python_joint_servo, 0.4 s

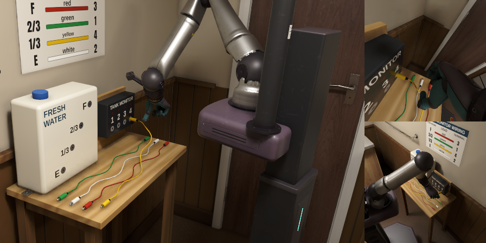R joints 20 54 42 121 79 -68 -3, 477 -2 914, 26 5 -96, 22 -98 1, 27, tips 15 18 107, 16 76 108, 6 44 74, -10 40 66, -21 39 59. Torso joints 776. Base. Camera -422 996 1420, 56 -75 -35, -78 -62 8
arm.servo_j([0.349, 0.943, 0.725, 2.108, 1.372, -1.179, -0.057])
arm.gripper.move(0.027)
arm.move_thumb(0.015, 0.018, 0.107)
arm.move_index(0.016, 0.076, 0.108)
arm.move_middle(0.006, 0.044, 0.074)
arm.move_ring(-0.010, 0.040, 0.066)
arm.move_little(-0.021, 0.039, 0.059)
torso.move(0.776)
base.move(0.000, 0.000, 0.000)

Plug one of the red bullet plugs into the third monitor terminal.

arm.servo_j([0.297, 0.997, 0.718, 2.069, 1.559, -1.311, 0.194])
arm.gripper.move(0.028)
arm.move_thumb(0.016, 0.017, 0.106)
arm.move_middle(0.006, 0.044, 0.073)
arm.move_little(-0.021, 0.039, 0.058)
